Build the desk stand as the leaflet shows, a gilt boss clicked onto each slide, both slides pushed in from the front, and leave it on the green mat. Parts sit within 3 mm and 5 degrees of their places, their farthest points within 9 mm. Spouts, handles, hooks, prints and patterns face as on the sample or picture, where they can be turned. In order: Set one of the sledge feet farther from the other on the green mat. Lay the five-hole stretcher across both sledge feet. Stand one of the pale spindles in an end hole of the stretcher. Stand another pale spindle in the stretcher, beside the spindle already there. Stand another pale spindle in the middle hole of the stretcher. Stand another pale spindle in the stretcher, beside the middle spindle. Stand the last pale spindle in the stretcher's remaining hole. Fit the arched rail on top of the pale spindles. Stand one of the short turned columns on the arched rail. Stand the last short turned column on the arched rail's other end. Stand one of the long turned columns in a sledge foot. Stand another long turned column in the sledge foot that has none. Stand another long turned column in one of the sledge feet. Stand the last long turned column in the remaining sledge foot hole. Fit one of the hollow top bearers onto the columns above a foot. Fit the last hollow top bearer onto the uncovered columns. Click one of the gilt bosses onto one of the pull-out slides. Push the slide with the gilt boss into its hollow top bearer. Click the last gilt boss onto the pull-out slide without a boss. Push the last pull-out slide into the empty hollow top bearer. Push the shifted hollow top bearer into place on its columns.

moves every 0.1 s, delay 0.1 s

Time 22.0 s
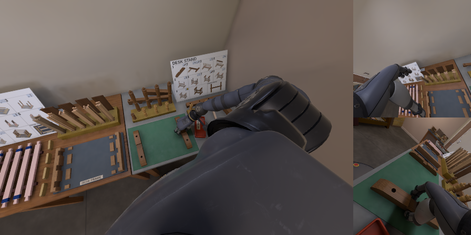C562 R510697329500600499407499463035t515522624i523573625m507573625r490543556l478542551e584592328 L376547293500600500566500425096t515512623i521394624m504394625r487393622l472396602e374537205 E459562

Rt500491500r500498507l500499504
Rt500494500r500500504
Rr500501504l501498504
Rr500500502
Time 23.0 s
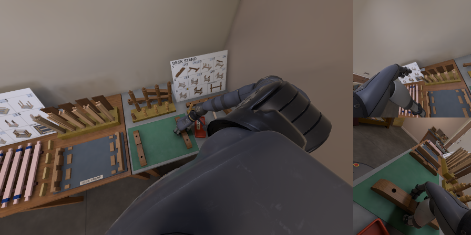C562 R511697329500600499407499463051t515512624i524578625m507579625r490540565l479539559e584592328 L376547293500600500566500425096t515512623i521394624m504394625r487393622l472396602e374537205 E459562

R500484500t500502500
R500478501500502500500t500504500i500497500m500497500
R501472502500505500500i500498500m500498500
R502469503499509499500t500508499i500496499m500496499r500500498l500500498
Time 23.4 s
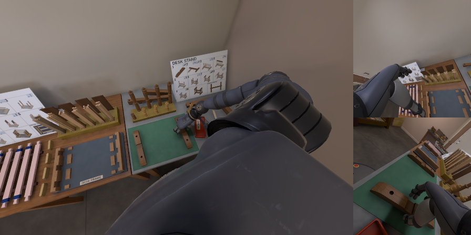C562 R511691329500600499407499464048t515514624i524578625m507578625r490540566l479539559e586587330 L376547293500600500566500425096t515512623i521394624m504394625r487393622l472396602e374537205 E459562

R504468507499514499500t500501500i500499500m500499500r500500501l500500501
R507469511499517498500t500504500i500497500m500497500r500500499l501500500
R511471514499518498500t500499500i500500501m500500501r500500501l501500501
R514474517499519498500
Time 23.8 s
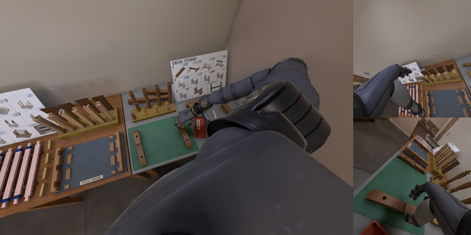C562 R513678332501600499402501482041t515519624i523575625m507575625r490540565l479539559e592575332 L376547293500600500566500425096t515512623i521394624m504394625r487393622l472396602e374537205 E459562

R516478520500519499500i500501500m500501500
R519481523500519499500
R521484525500519499500
R523487528500519499500
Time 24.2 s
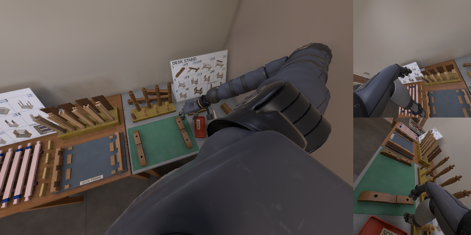C562 R519668340503600498400503509041t515518624i524575625m507575625r490540566l479539559e597563331 L376547293500600500566500425096t515512623i521394624m504394625r487393622l472396602e374537205 E459562

R524490530500519499500
R526493532500519499500
R527496532500519499500
R527499533501519499500
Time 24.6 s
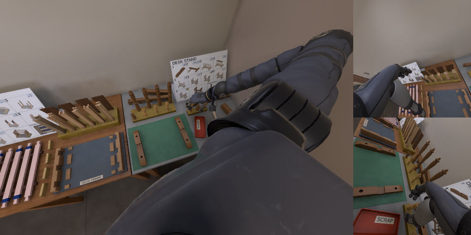C562 R529664353504600498407504536041t515518624i524575625m507575625r490540566l479539559e600555330 L376547293500600500566500425096t515512623i521394624m504394625r487393622l472396602e374537205 E459562

R528502534501519499500
R528505534501520500500
R527508534501520500500
R526511534502519500500
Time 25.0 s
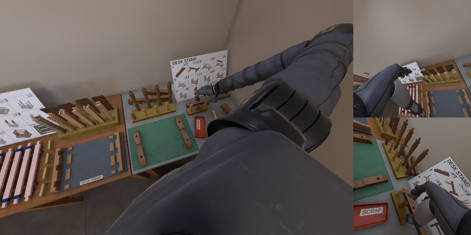C562 R541664367504600497421505561042t515518624i524575625m507575625r490540566l479539559e600552329 L376547293500600500566500425096t515512623i521394624m504394625r487393622l472396602e374537205 E459562

R525516532502519500500
R523519531502519501500
R521523530502519501500
R519527527502519501500
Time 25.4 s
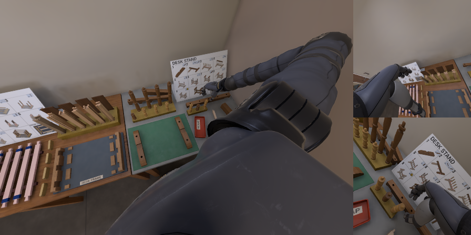C562 R552671382503600499440502580042t515518624i524575625m507575625r490540566l479539559e599558330 L376547293500600500566500425096t515512623i521394624m504394625r487393622l472396602e374537205 E459562

R514531523502518502500e490534501
R510532519502516502500e488535500
R504526513501512501500
R502518506501508500500
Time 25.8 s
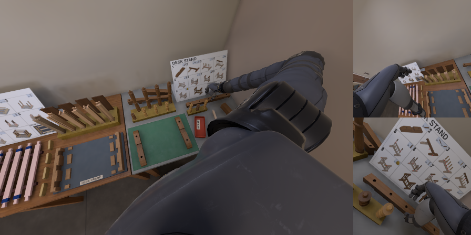C562 R558683392499600501463499593042t515518624i524575625m507575625r490540566l479539559e595572330 L376547293500600500566500425096t515512623i521394624m504394625r487393622l472396602e374537205 E459562

R500508503501504500500
hold
hold
hold
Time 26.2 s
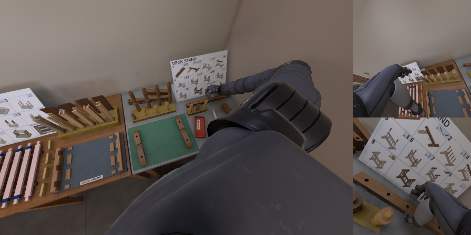C562 R559688394499600501470498595042t515518624i524575625m507575625r490540566l479539559e593577329 L376547293500600500566500425096t515512623i521394624m504394625r487393622l472396602e374537205 E459562

hold
R501502500
R501504500
R501508500501501500500
R500511500
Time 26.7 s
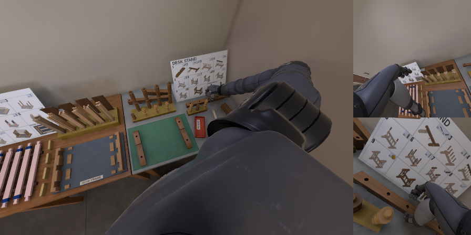C562 R559689394499600502470498595042t515518624i524575625m507575625r490540566l479539559e593578329 L376547293500600500566500425096t515512623i521394624m504394625r487393622l472396602e374537205 E459562

R500513500
R500512500
R500509500
R500505499
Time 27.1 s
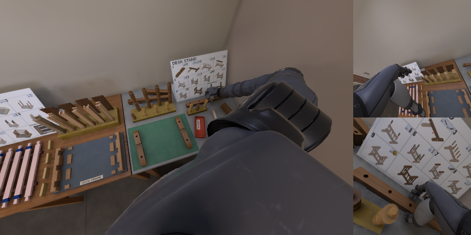C562 R559694394499600502471498596042t515518624i524575625m507575625r490540566l479539559e592583328 L376547293500600500566500425096t515512623i521394624m504394625r487393622l472396602e374537205 E459562

R501502500
hold
hold
Rt500504500i500496500m500496500
